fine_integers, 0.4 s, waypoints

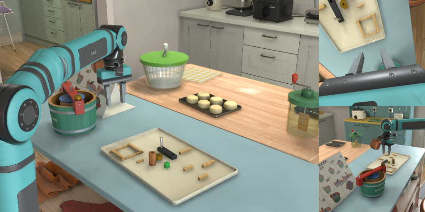R 614 179 190, 0 0 -100, -93 38 0, 44. Camera -324 -693 691, 75 54 -38, 58 -81 -1
61432,17907,18978,17552,-26049,-17,4386

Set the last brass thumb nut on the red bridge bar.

62365,6603,13539,26055,-17500,27,4385
